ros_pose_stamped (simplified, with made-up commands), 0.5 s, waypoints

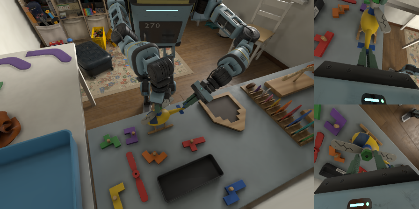R 663 -46 145, -2 0 -100, -95 31 2, 41. L 613 98 87, 24 -73 -64, -95 -31 -1, 6. Base. Camera 1082 -90 686, -62 5 -78, 6 100 2
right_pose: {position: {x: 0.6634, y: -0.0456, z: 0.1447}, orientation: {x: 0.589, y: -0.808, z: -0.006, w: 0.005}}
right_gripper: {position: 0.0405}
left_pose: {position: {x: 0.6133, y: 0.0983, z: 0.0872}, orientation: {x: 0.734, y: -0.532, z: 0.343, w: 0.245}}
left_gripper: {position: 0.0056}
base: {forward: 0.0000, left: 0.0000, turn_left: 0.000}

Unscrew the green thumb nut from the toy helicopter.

right_pose: {position: {x: 0.6638, y: -0.0459, z: 0.1447}, orientation: {x: 0.604, y: -0.797, z: -0.006, w: 0.006}}
right_gripper: {position: 0.0175}
left_pose: {position: {x: 0.6136, y: 0.0984, z: 0.0869}, orientation: {x: 0.736, y: -0.529, z: 0.341, w: 0.247}}
left_gripper: {position: 0.0002}
